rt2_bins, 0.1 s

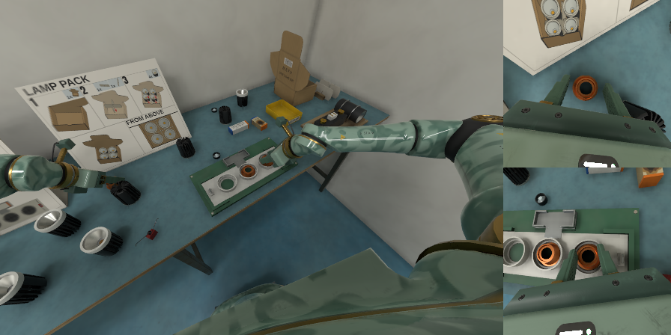R 527 -212 40, 55 33 -77, 51 -86 -1, 37. L 621 319 28, 45 -25 -86, -49 -87 0, 62. Base. Camera 165 -25 497, 58 -20 -79, -33 -94 0

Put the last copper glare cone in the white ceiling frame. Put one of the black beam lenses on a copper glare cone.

0 128 128 128 128 128 128 182 128 128 128 128 128 128 182 128 128 128
